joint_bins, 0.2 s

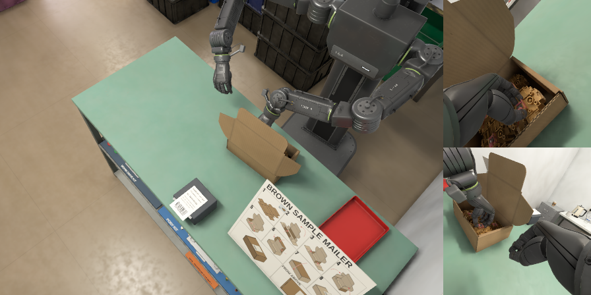R joints 80 87 -93 108 117 -36 -16, 468 -328 952, -3 36 -93, 91 40 13, 0, tips 13 35 104, 18 42 105, 3 41 104, -11 42 102, -23 44 92. L joints 83 -5 -105 77 54 -68 84, 507 -151 865, -10 2 -99, -98 18 10, 17, tips 12 -25 104, 18 -54 106, 3 -54 105, -10 -48 102, -23 -50 92. Torso joints 715. Base. Camera 1203 162 2084, -40 -27 -88, -63 78 4

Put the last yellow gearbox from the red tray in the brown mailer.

129 128 129 128 128 127 129 0 128 128 128 128 128 128 128 128 128 128 128 128 128 128 128 122 128 131 124 123 127 125 6 128 129 129 128 128 128 128 128 128 128 128 128 128 128 128 126 128 128 128
